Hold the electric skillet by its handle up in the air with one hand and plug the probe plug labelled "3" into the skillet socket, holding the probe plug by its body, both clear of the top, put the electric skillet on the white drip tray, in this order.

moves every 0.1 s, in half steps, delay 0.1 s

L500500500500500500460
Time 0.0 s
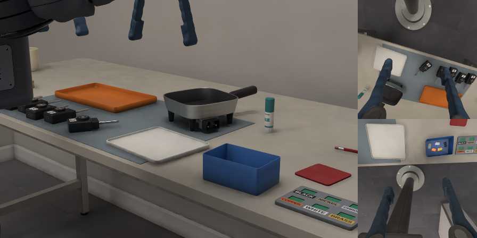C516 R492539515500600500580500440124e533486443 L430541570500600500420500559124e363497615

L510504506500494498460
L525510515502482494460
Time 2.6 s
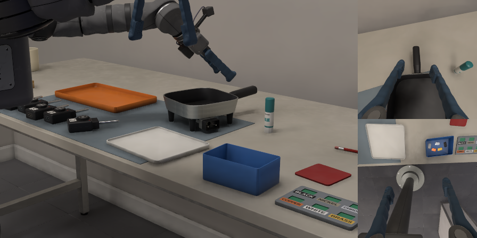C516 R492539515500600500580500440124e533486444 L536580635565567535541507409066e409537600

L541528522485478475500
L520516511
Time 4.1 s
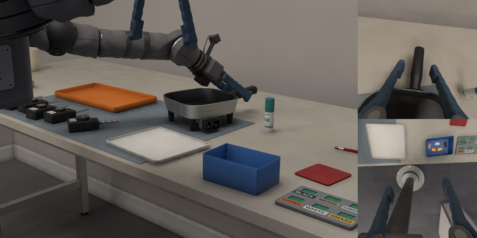C516 R492539515500600500580500440124e533486444 L546598640570561537552493415066e424544585

L500500500500500500460
L500500500500500500460
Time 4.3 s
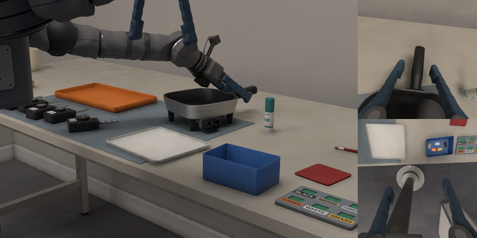C516 R492539515500600500580500440124e533486444 L546598641570561538552493415066e424544585

L500500500500500500460
hold
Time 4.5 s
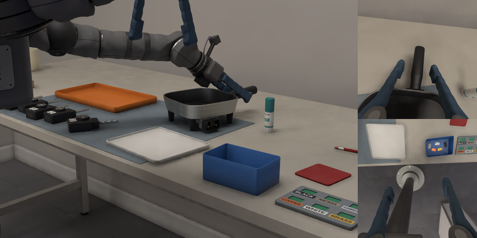C516 R492539515500600500580500440124e533486443 L546598640570561538552493415065e424544585

L500500500500500500460
L500500500500500500469
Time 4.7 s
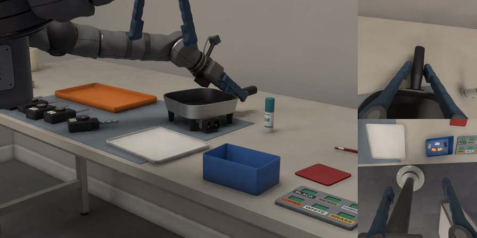C516 R492539515500600500580500440124e533486443 L546598641570561538552493415028e424544585

hold
hold
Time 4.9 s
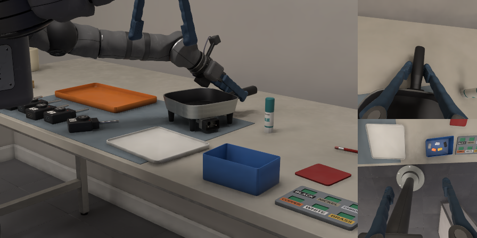C516 R492539515500600500580500440124e533486443 L546598640570561538552493415028e424544585

hold
hold
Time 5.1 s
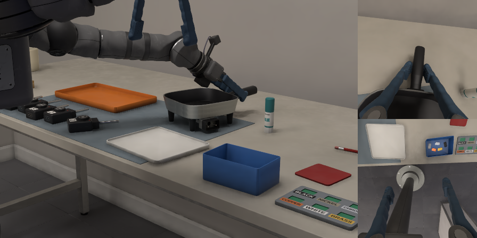C516 R492539515500600500580500440124e533486443 L546598640570561538552493415027e424544585

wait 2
L494486500
L486470503500496500500
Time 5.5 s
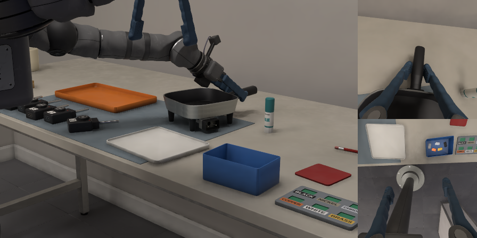C516 R492539515500600500580500440124e533486443 L546598640570561538552493415027e424544585

L467456519500482502500e464484541
L451452536500468500500e462470547
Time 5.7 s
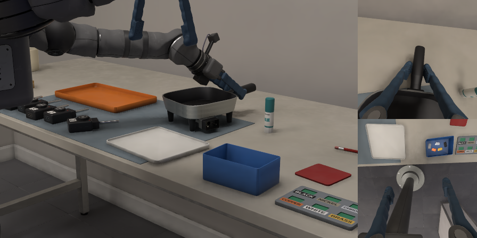C516 R492539515500600500580500440124e533486443 L544595641569561539554493416027e422544587

L444464548500460500500e472462543
L444476552500456500500e485460529
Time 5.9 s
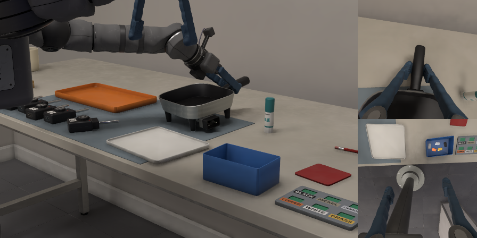C516 R492539515500600500580500440124e533486443 L540592644564561546562493422027e419542591

L444488550498456502500e499454520
L444492548498456502500e505450514
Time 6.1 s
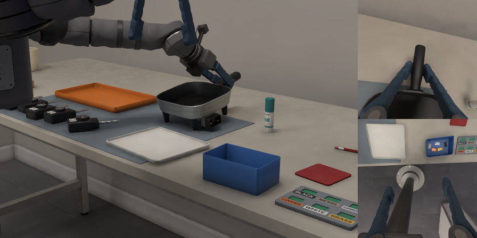C516 R492539515500600500580500440124e533486443 L535590648558562554572493431027e417539594

L440494546498454502500e510452510
L438496542498454502500e512458504
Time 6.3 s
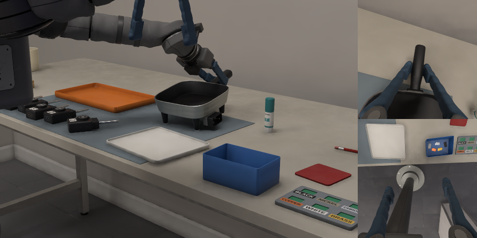C516 R492539515500600500580500440124e533486443 L530590653550562561580493441027e417535595

L437496538498454502500e512464500
L437496532496456502500e514468499
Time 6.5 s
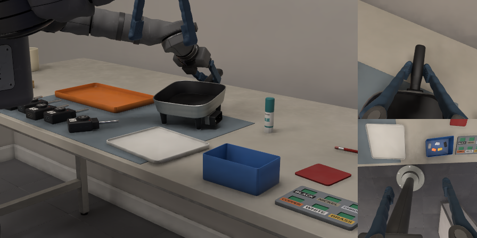C516 R492539515500600500580500440124e533486443 L524590656540563566588493453027e418531596

L435498526494456502500e516468497
L435498522492456504500e518466493
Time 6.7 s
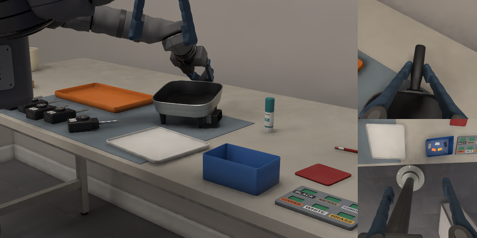C516 R492539515500600500580500440124e533486444 L518590659531564571593493465027e418528596

L435498518490456504500e520466491
L435498514488456504500e520468491
